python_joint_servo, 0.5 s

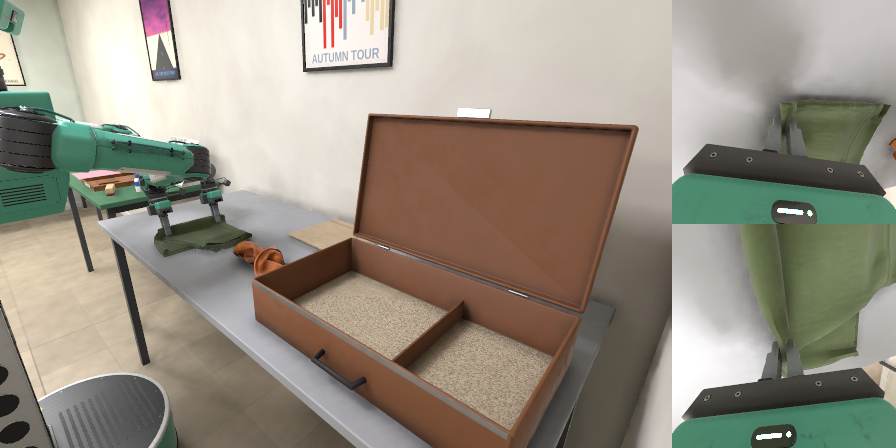R joints 75 -8 -107 82 -102 88 96, 449 131 835, 1 -24 -97, -3 -97 24, 8. L joints 78 30 -102 79 -87 59 45, 653 122 836, 0 -25 -97, -4 -97 25, 8. Torso joints 689. Base. Camera -16 -1256 1345, 66 66 -35, 70 -71 -1
right.servo_j([1.317, -0.139, -1.861, 1.436, -1.789, 1.538, 1.670])
right.gripper.move(0.008)
left.servo_j([1.357, 0.520, -1.786, 1.379, -1.526, 1.032, 0.782])
left.gripper.move(0.008)
torso.move(0.689)
base.move(0.000, 0.000, 0.000)

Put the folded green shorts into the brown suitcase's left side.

right.servo_j([1.385, -0.043, -1.793, 1.591, -1.754, 1.552, 1.701])
right.gripper.move(0.005)
left.servo_j([1.446, 0.487, -1.785, 1.426, -1.530, 1.137, 0.878])
left.gripper.move(0.004)
